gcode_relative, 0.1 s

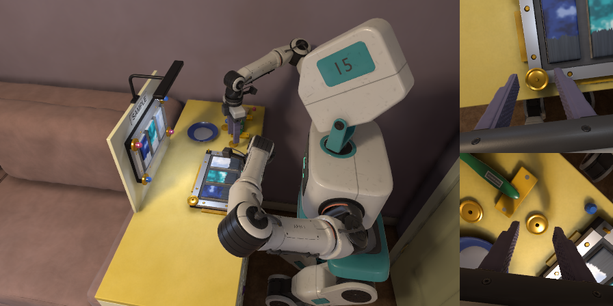R 425 -260 49, 1 0 -100, -53 85 0, 53. L 347 77 59, 24 1 -97, 4 -100 0, 56. Base. Camera 241 694 884, 15 -71 -69, -98 -20 0

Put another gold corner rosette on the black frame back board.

T2 G91 G1 X2.4 Y5.8 Z3.1
